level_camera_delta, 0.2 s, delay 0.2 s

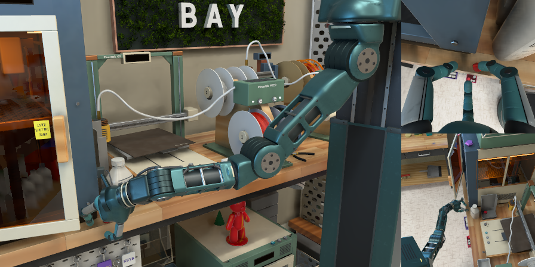R -266 488 884, -46 74 49, 89 34 32, 46, tips 0 -32 153, 27 16 153, -27 15 152. Camera 1327, 0 27 96, 100 2 0

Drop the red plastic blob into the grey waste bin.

R502503501500500500499t500500500i499499500m500500500
